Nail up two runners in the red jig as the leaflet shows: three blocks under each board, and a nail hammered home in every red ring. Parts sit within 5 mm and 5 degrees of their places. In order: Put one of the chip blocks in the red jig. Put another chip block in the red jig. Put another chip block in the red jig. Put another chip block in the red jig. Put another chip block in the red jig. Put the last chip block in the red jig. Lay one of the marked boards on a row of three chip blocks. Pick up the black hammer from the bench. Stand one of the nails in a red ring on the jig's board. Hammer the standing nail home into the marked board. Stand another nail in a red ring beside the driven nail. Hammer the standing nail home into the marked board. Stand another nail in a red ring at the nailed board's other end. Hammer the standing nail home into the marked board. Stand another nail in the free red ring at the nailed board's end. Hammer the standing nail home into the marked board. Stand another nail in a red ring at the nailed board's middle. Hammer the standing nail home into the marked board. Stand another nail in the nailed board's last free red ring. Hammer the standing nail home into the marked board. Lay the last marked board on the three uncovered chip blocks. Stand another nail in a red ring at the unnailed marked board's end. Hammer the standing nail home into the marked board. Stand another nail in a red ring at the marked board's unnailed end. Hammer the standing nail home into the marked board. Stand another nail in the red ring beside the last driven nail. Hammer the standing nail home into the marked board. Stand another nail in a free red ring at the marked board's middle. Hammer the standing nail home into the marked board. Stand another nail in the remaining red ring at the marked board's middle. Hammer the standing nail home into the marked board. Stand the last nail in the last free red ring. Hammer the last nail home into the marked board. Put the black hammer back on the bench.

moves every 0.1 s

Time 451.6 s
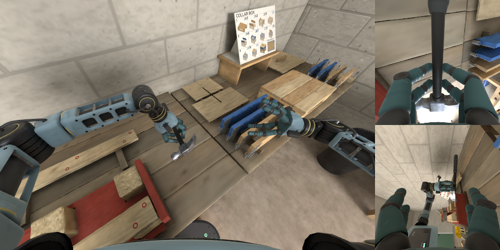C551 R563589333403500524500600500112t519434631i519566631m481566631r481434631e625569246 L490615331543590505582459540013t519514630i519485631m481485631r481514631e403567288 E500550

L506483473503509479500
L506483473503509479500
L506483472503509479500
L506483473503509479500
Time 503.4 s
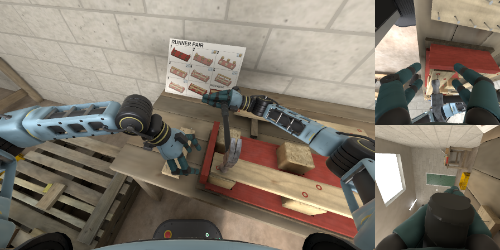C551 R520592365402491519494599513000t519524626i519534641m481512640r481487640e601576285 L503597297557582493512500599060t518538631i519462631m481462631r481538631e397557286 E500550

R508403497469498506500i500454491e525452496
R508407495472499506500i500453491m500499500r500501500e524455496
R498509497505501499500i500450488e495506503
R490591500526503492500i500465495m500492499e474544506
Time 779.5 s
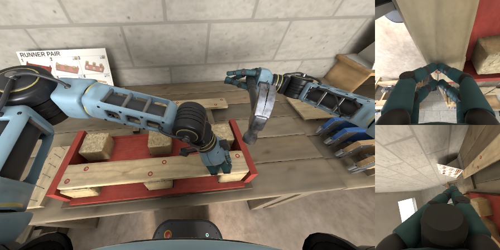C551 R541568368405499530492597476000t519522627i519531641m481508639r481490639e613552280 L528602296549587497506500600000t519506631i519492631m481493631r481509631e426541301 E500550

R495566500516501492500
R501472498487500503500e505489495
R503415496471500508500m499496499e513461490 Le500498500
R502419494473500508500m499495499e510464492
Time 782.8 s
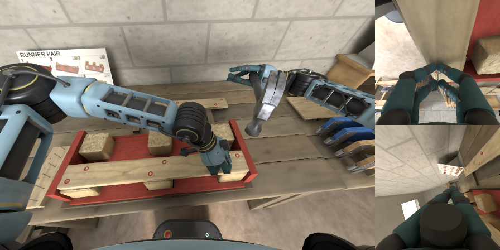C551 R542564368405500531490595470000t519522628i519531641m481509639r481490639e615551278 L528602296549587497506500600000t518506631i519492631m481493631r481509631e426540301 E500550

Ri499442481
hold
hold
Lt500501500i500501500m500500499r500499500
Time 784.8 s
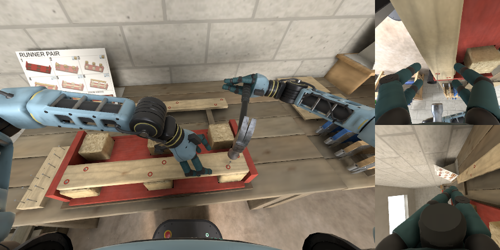C551 R540575368405502531499600491000t519522628i519531641m481515641r481490639e613556279 L512597296557582497506500600060t518538631i519462631m481463631r481538631e404543291 E500550

R499498498495500500500m499489498
Rm499487497
R499498499m499487497
R499492497493499501500m499487497
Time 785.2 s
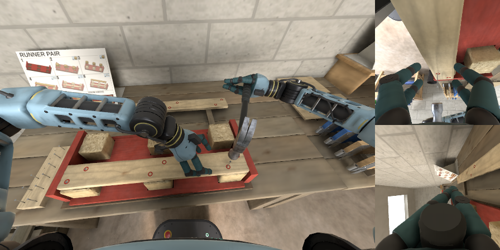C551 R540575369405502531499600491000t519522628i519531641m481510640r481490639e613556279 L512597296557582497506500600060t518538631i519462631m481463631r481538631e404543291 E500550

R499460491485499505500m499489497e505482495 Le499501500
R498440486481499508500m499489497e508475490
R495501494501500501500m499489497e499502501
R491588506526502490500m499489497e481541520
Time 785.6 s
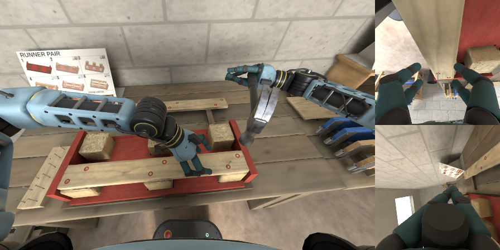C551 R540563366405499530494598483000t519522628i519531641m481506638r481490639e615551277 L512596296557582497506500600060t518538631i519462631m481463631r481538631e404543292 E500550

R492611512531503488500m499492498e476551523
R495567508m499495499r500502500e485533512
R500483497493501501500m499497499r500502500e505491497
R504422487475498507500i499442481m500502501r500502500e517462487 L499498496500500500500
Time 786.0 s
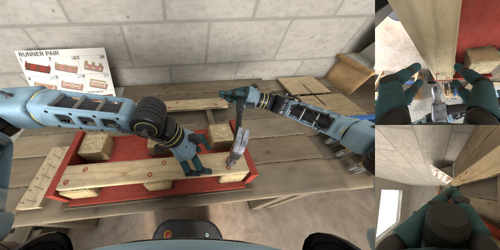C551 R538585368405500532501600503000t519522628i519531641m481502638r481488640e610562281 L512596296557582497506500600060t518538631i519462631m481462631r481538631e404543291 E500550

R505399483468498510500i499442481m500504501e519454483
R504415485471498509500i499442481m500504501e512463486 Le502499501
R498500498496500500500i500460492m500498499e498498504 L499500500
R493592512526502490500i500458491e480542520
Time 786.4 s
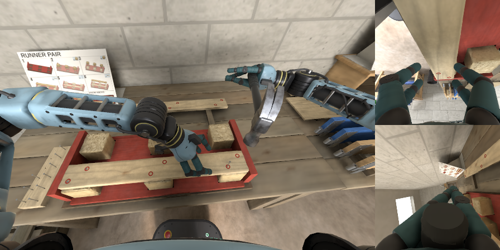C551 R540567366405500530496599485000t519523627i519533641m481513640r481490640e616551277 L512597297557582497506500600060t518538631i519462631m481462631r481538631e405543293 E500550

R492616514534503487500i500455490m500497499e475554525
Ri500451489m500497499e483536514
R500489496496501500500i500449488m500497499
R503424487476499508500i500446486e517464487
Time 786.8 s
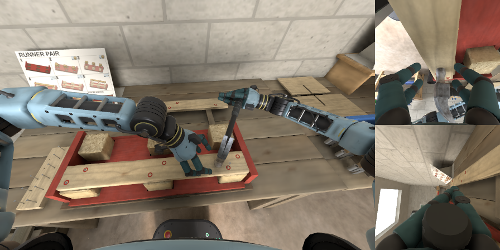C551 R538587368405500532502600505000t519523627i519533641m481512640r481490640e610563281 L512597296557582496506500600060t518538631i519462631m481462631r481538631e404543291 E500550

R505398483467498511500i500444485m500499500e520453484
R504408485468497511500i500442483m500491499e512459487
R499490497493499501500i500441482e499496501
R494585511524501490500e481539520
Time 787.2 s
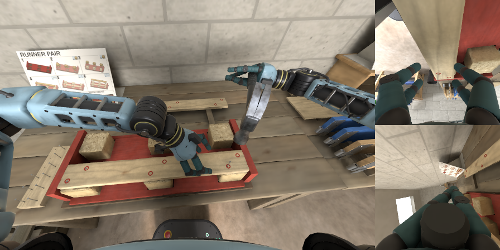C551 R540566366405500530495599485000t519523627i519532641m481513640r481490640e616551277 L512596297557582497506500600060t518538631i519462631m481462631r481538631e405543292 E500550

R492617514533503487500m500492498e475555524
R495580508523502492500i500441481m500496499e481538515
R500507501499501498500m500495499e498501502
R505453497479500502500m500501500e509471496
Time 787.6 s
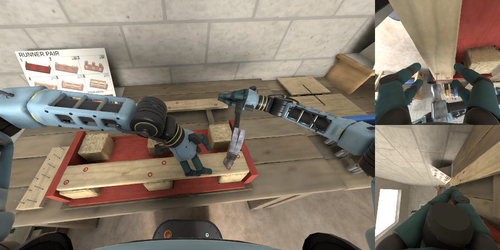C551 R538589368405501532503600504000t519523627i519532641m481507639r481489640e610563281 L512596296557582496506500600060t518538631i519462631m481462631r481538631e404543291 E500550

R507443496478499503500e510467495
R505462498486499502500m500503501e505478497
Rm500498500e500491501
Rm500497500
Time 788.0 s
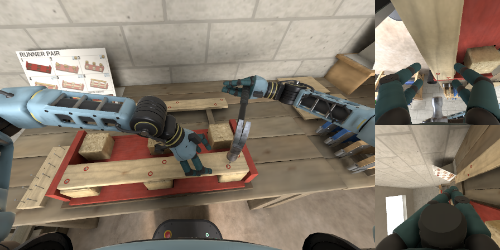C551 R540577369405504531501600491000t519522627i519532641m481520641r481490640e613555280 L512596297557582497506500600060t518538631i519462631m481462631r481538631e404543292 E500550

R499497499496500500500m500493499
hold
Rm500490499
Rm500486498 Lt500502500i500498500m500497500r500503500
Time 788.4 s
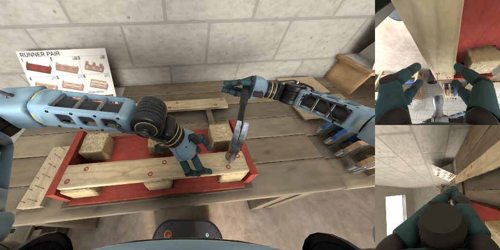C551 R540577369405504531501600492000t519522627i519532641m481520641r481490640e613555280 L512596296557582497506500600060t518538631i519462631m481462631r481538631e404543292 E500550

Rm500485497 L498499499500499502500t500512500i500488500m500487500r500512500
Rm500487498 L496499499500498505500m500488500r500512500
Rm500486497 L494499499500497511500
Rm500486497 L491500498500496516500
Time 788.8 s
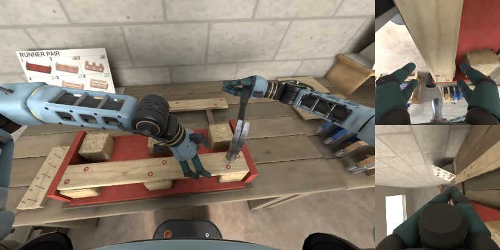C551 R540577369405504531501600492000t519522627i519532641m481514640r481490640e613555280 L510596297551586498504501600083t518550632i519451631m481451631r481549631e406541292 E500550

Rm500485496 L490500498500495520500
L489500498500494522500
Rm500487497 L489499498500494523500
L489499499500494523500
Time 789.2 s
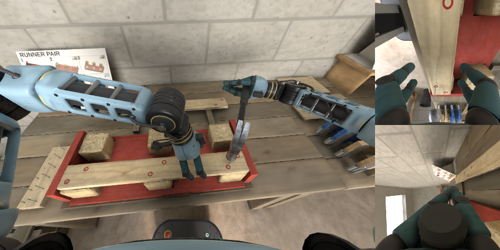C551 R540577369405504531501600492000t519522627i519532641m481509639r481490640e613555280 L507597296530595499497502600084t518550631i519450631m481450631r481550631e414534295 E500550

L489500498500494522500
Rm500488497 L489502498500494521500e531483504
Rm500489497 L491509498500496517500e527490504
L494517499500497511500e520498504
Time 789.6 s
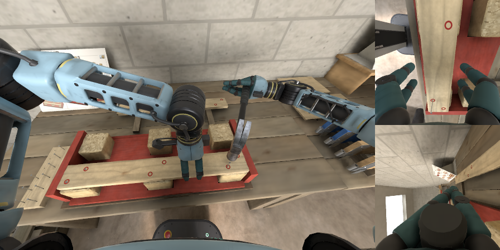C551 R540577369405504531501600492000t519522627i519532641m481509639r481490640e613555280 L502599296503600500490501599084t518550631i519450631m481450631r481550631e425528297 E500550

L496525499500499506500
Rm500489497 L498529499
Rm500491498 L498524498
hold
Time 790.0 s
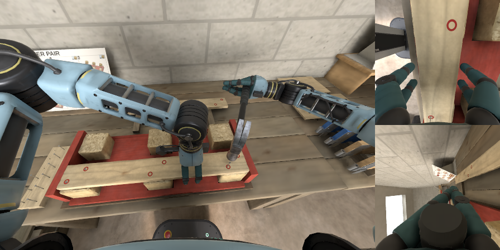C551 R540577368405504531501600492000t519522627i519532641m481509639r481490640e613555280 L502608296500600499489501599084t518550631i519450631m481450631r481550631e429531299 E500550

L499504498
Lt500499500i500503500m500502500r500498500
Lt500496500i500505500m500504500r500495500
Li500505500m500505500
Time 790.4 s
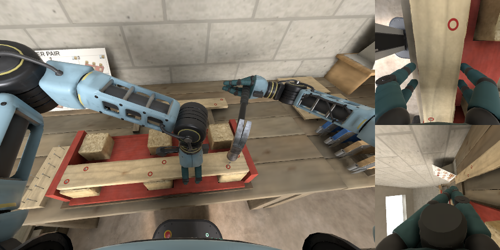C551 R540577369405504531501600492000t519522627i519532641m481511640r481490640e613555280 L502608296500600500489500599078t518548631i519453631m481453631r481547631e429531299 E500550

Lt500496500i500505500m500505500r500495500
Lt500496500i500505500m500505500r500501500
Lt500496500i500505500m500505500r500501500
Lt500501500i500505500m500505500
Rm500488497 Lt500498500m500503500r500495500
Lt500493500i500510500m500510500r500488500
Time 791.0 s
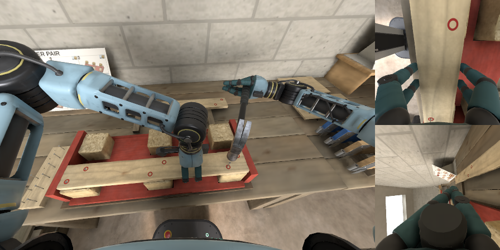C551 R540577368405504531501600492000t519522627i519532641m481511640r481490640e613555280 L502608296500600500489500599073t518546631i519458631m481458631r481547631e429531299 E500550

Lt500487499i500516499m500515499r500482499
Li500517499m500517499r500482500
Li500518499
Lt500489500
Lr500483499
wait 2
L499499499
L499499500
L499499501501499500500
L499499502
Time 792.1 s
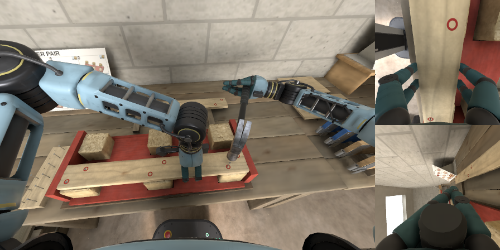C551 R540577368405504531501600492000t519522627i519532641m481510639r481490640e613555280 L502608296500600499489501599070t518544631i519458631m481458631r481544631e429531299 E500550

L499499502
hold
hold
Rm500490498
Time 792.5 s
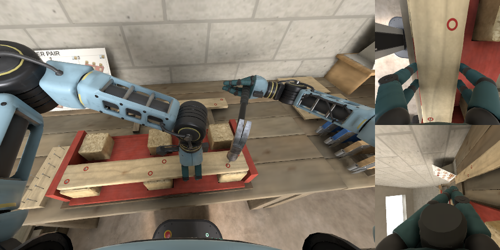C551 R540577369405504531501600492000t519522627i519532641m481510639r481490640e613555280 L502608297500600500488500599070t518544631i519458631m481458631r481544631e429531299 E500550

hold
hold
Rm500489498
Rm500489498
hold
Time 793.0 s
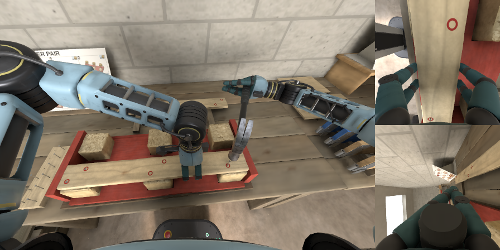C551 R540577369405504531501600492000t519522627i519532641m481514640r481490640e613555280 L502608297500600500488500599070t518544631i519458631m481458631r481544631e429531299 E500550

hold
Lt500494500i500509500m500509500r500492500
Rm500487497 Lt500499500i500499500m500499500r500499500
Lt500502500i500498500m500498500r500502500
Lt500504500i500496500m500496500r500504500
Rm500486496 L499499498t500506500i500494500m500494500r500506500
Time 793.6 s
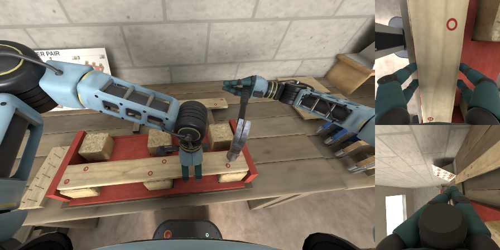C551 R540577368405504531501600492000t519522627i519532641m481511640r481490640e613555280 L502608297500600500488500599076t518547631i519455631m481455631r481547631e429531299 E500550

Rm500486497 Li500494500m500494500
Lt500502500i500496500r500502500
hold
Rm500489497 L499493499
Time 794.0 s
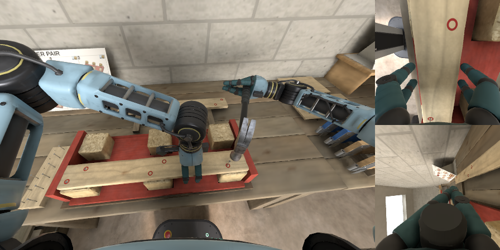C551 R540577368405504531501600492000t519522627i519531641m481510640r481490640e613555280 L502608297500600500488500599084t518551631i519450631m481450631r481550631e429531299 E500550

L499480499
Rm500487497 L499471499500500499500t500488500i500511500m500511500r500489500
L500468499500500497500
L502474498500501494500t500495500i500510500m500510500r500490500
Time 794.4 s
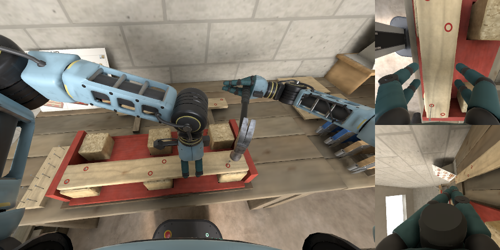C551 R540577368405504531501600492000t519522627i519531641m481511640r481490640e613555280 L502599297502600500488500599065t518540631i519459631m481458632r481542631e427528297 E500550

L504483499500503490500t500493499i500510499m500510499r500489499
L506491499500504486500t500498500i500502500m500503500r500497500
Rm500486496 L508497499500505482500t500490500i500512499m500512499r500488499
L508499499500505480500t500501500i500498500m500498500r500502500
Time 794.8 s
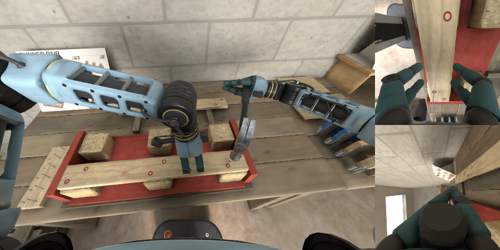C551 R540577369405504531501600492000t519522627i519531641m481509639r481490640e613555280 L505596297519598500493501600051t518534631i519467631m481467631r481533631e420529296 E500550

Rm500488496 L508500499500506480500t500502500m500497500
Rm500489496 L508500499500506480500
L508501499501506480500
Rm500492498 L508501499501505480500
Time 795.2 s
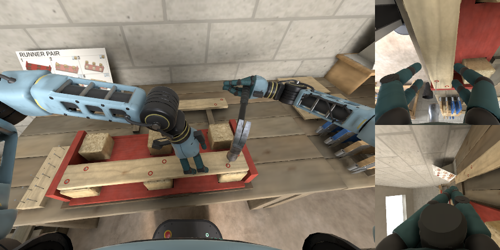C551 R540577369405504531501600492000t519522627i519532641m481505638r481490640e613555280 L509596297542591499501501600059t518538631i519462631m481463631r481537631e411536294 E500550

L508501499500505480500
L507500499500504483500
Rm500492498
hold
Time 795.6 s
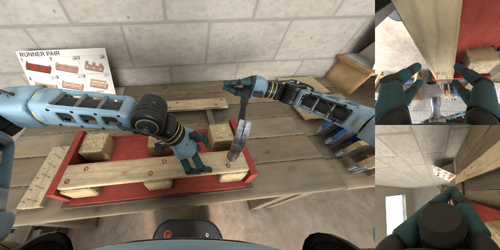C551 R540577369405504531501600492000t519522627i519532641m481508639r481490640e613555280 L512596297557582497505500600059t518538631i519462631m481462631r481538631e405543292 E500550

hold
Rm500492498 L499500498
L499500498
R499478496490499504500
R499441491480499510500e507479493
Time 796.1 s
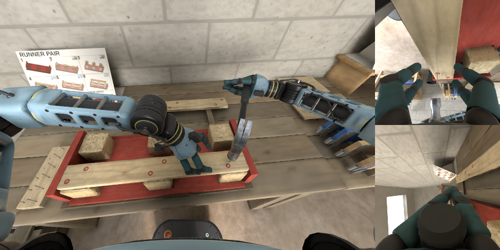C551 R540574368405502530499599489000t519522627i519531641m481510639r481490640e613555279 L512596297557582497505500600059t518538631i519462631m481462631r481538631e404543291 E500550

R497464493489500508500m500492498e504489496
R492547502515502497500e489525511
R490608509532503489500e475553522
R492593509527502490500m500497500e477546518
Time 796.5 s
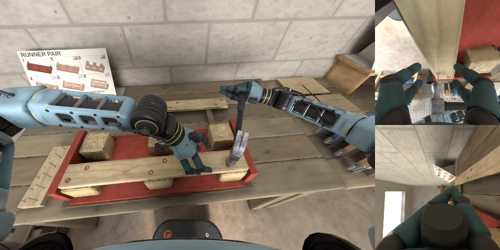C551 R538587370405499531501600507000t519522627i519532641m481504638r481489640e611560282 L512596298557582497505500600059t518538631i519462631m481462631r481538631e404543292 E500550

R498524502505501498500m500497500e494512504
R502448492483499505500m500502501e513473492
R506405485471498509500m500505501e521455485
R506398485468498510500m500502500e517454484 Le499501500
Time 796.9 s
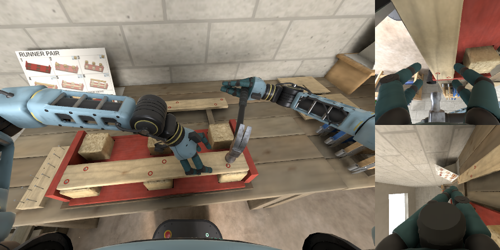C551 R539572367405499531496600491000t519522628i519531641m481515641r481489640e613557280 L512596297557582497505500600059t518538631i519462631m481462631r481538631e404543292 E500550

R502451493482499506500m500496499e506478494
R495550506512501495500e488522512
R491614513533503487500m500498499e474553524
R493601510529503489500m500498500e476550519
